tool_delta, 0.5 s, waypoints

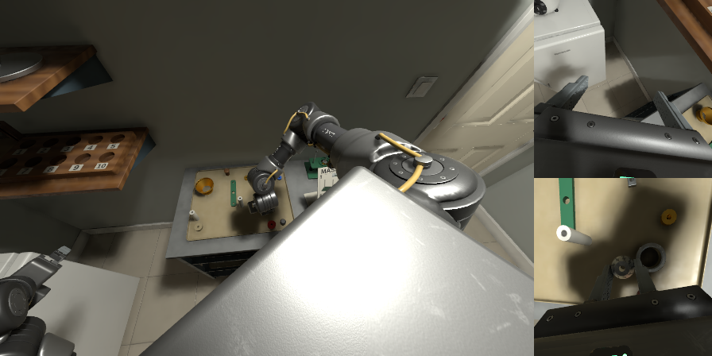R -33 739 377, -14 93 35, 93 0 36, 35. L -546 474 67, -61 69 38, 54 0 84, 110. Base. Head -41 54. Camera 811, 0 81 59, 100 0 0

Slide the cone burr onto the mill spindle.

R600666464491501521488 L500501500 B500500500
